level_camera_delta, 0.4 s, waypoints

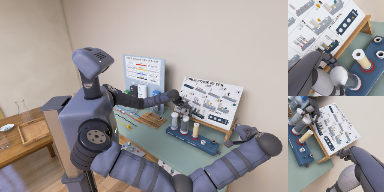R 426 482 516, 25 91 34, 12 -37 92, 96, tips 15 -12 123, 21 106 124, 4 106 125, -13 107 122, -28 104 102. L 278 570 866, 1 100 -1, -89 0 -45, 50, tips 14 -13 125, 24 -78 126, 6 -80 126, -10 -40 66, -21 -39 59. Base. Camera 742, -1 41 91, 100 3 0

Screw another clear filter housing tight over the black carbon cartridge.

R500500500 L501500499501495501481t503468492i499516497m499516496r500500497l501500497 B500500500
